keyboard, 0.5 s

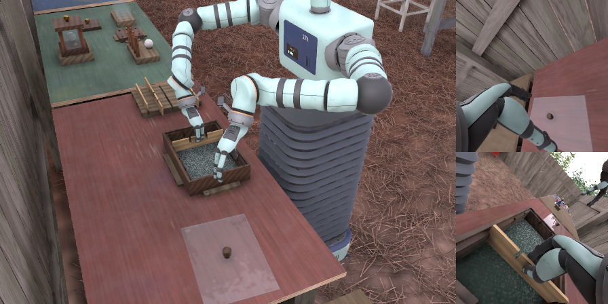R -106 860 1191, 3 100 -1, 41 -2 -91, 0, tips 14 33 103, 18 45 105, 3 46 104. L -6 689 830, 0 100 0, 45 0 89, 81, tips 13 10 103, 18 -89 104, 3 -90 105. Base. Camera 922, 0 61 79, 100 0 0

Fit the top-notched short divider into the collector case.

R> f1 s1
